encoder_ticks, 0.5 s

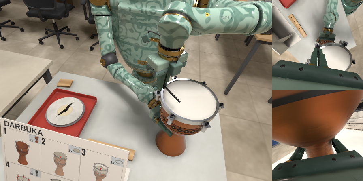R joints 28 -7 -57 75 -24 -11 -138, 486 221 129, 63 77 -10, 77 -63 0, 82. L joints 120 29 -99 96 144 -109 -36, 489 119 350, -1 0 -100, -70 72 0, 4. Torso joints 296. Base. Camera 895 109 732, -68 -12 -72, -23 97 5
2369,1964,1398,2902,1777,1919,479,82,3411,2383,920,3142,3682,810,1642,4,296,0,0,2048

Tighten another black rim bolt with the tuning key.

2371,1965,1396,2905,1780,1915,480,72,3548,2451,748,3181,3713,915,2111,0,295,0,0,2048
